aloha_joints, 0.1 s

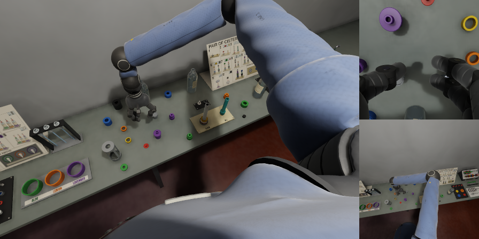R joints 87 21 -113 102 -68 -8 92, 681 -30 122, 0 -2 -100, 22 98 -2, 35, tips 0 -31 175, 15 27 177, -15 27 177. Torso joints 908. Base. Head -21 57. Camera 124 -29 890, 51 -19 -84, -36 -93 0
[1.517, 0.373, -1.964, 1.782, -1.195, -0.137, 1.612, 0.23, 0.000, -0.031, 0.175, 0.015, 0.027, 0.177, -0.015, 0.027, 0.177, 0.908, 0.000, 0.000, 0.000, -0.363, 0.990]

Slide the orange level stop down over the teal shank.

[1.489, 0.310, -1.953, 1.713, -1.190, -0.139, 1.610, 0.26, 0.000, -0.032, 0.177, 0.015, 0.030, 0.178, -0.015, 0.031, 0.178, 0.908, 0.000, 0.000, 0.000, -0.360, 0.989]
